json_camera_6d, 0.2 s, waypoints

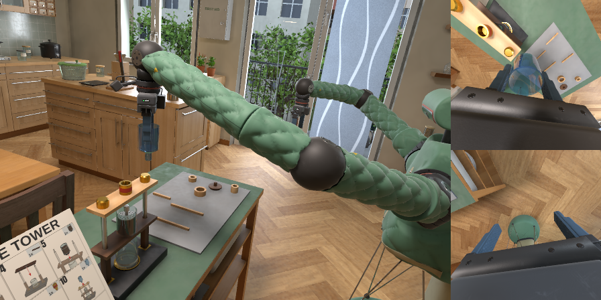R 365 -113 1553, -9 93 35, 51 -26 82, 110. L -220 -48 871, -10 93 35, -12 -36 93, 59. Base. Camera 660, 10 -93 -35
{"right": {"position": [0.365, -0.113, 1.553], "rotation": [-0.856, -0.254, 0.450, 0.508, -0.256, 0.822], "gripper": 0.110}, "left": {"position": [-0.220, -0.048, 0.871], "rotation": [-0.988, -0.047, -0.147, -0.121, -0.357, 0.926], "gripper": 0.059}, "base": [0.000, 0.000, 0.000]}

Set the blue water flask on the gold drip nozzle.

{"right": {"position": [0.365, -0.113, 1.553], "rotation": [-0.856, -0.254, 0.450, 0.508, -0.255, 0.823], "gripper": 0.110}, "left": {"position": [-0.230, -0.041, 0.816], "rotation": [-0.988, -0.049, -0.148, -0.122, -0.354, 0.927], "gripper": 0.049}, "base": [0.000, 0.000, 0.000]}
